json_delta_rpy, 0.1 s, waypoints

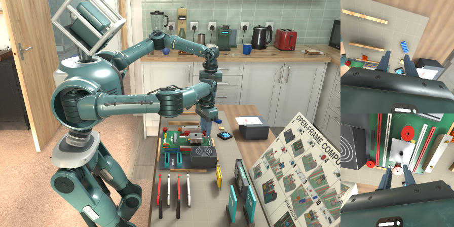R 512 7 90, 1 0 -100, -44 90 0, 31. L 554 268 167, 1 0 -100, 100 0 1, 38. Base. Camera 376 -1080 683, -2 91 -42, 100 2 0

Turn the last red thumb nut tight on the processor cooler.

{"right": {"position": {"x": 0.3, "y": -0.2, "z": 0.0}, "rotation": {"roll": -0.4, "pitch": 0.2, "yaw": 8.6}, "grip": 0.18}, "left": {"position": {"x": 0.0, "y": 0.0, "z": 0.1}}, "base": {"forward": -0.3, "left": 0.0, "turn_left": 0.0}}
